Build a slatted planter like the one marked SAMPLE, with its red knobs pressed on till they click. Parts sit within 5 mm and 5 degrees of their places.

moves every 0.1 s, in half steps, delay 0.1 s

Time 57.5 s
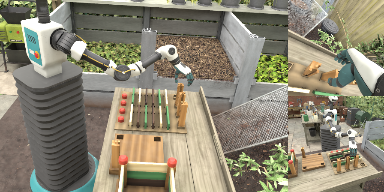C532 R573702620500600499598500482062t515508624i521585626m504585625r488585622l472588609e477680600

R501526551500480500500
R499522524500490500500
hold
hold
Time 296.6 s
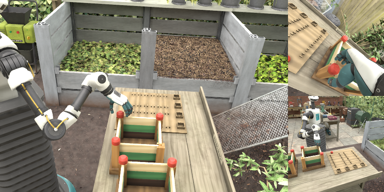C532 R480706540500600500600500498066t515507624i521586625m504591625r487586622l472589609e408701490

R498442571m500497500
R497488590
R494534596
R494566587
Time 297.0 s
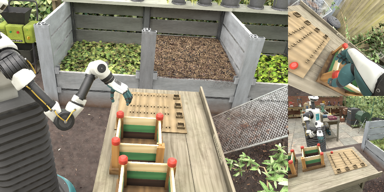C532 R480699553500600501600500498064t515507624i521586625m504586625r487586622l472589609e412706516

R493586575
R495594567
R495594567
R496594570
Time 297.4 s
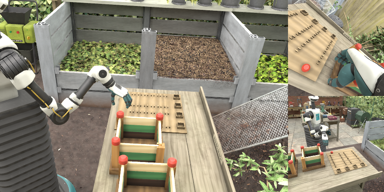C532 R480715568500600500600500498064t515507624i521586625m504586625r487586622l472589609e399712535

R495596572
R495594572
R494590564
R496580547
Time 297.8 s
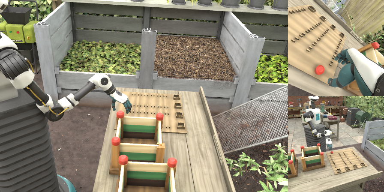C532 R479735582500600500600500498064t515507624i521586625m504586625r487586622l472589609e390714545

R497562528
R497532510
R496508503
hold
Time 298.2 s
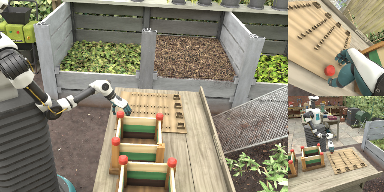C532 R479745587500600500600500498064t515507624i521586625m504586625r487586622l472589609e387714548

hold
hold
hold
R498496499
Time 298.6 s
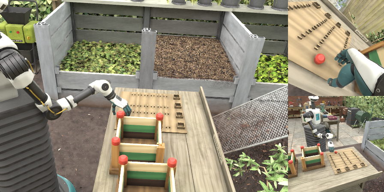C532 R479745587500600500600500498064t515507624i521586625m504586625r487586622l472589609e386714548

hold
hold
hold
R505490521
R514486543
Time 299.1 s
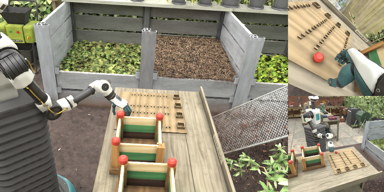C532 R479745586500600500600500498064t515507624i521586625m504586625r487586622l472589609e386714547

R521480569
R524482577
R519496564
R511514539
